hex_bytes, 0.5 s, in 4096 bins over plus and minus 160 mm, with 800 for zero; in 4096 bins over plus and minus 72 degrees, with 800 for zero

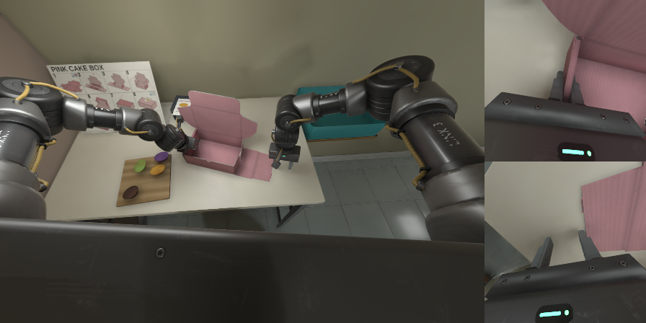R 172 647 356, 13 99 -4, -96 14 26, 50. L -225 651 472, 13 85 50, 97 0 -26, 9. Base. Head 3 60. Camera 683, 0 87 50, 100 0 0

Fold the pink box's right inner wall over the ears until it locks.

80A89E8E48008008008AB800800800800800800EC78008007FE800800
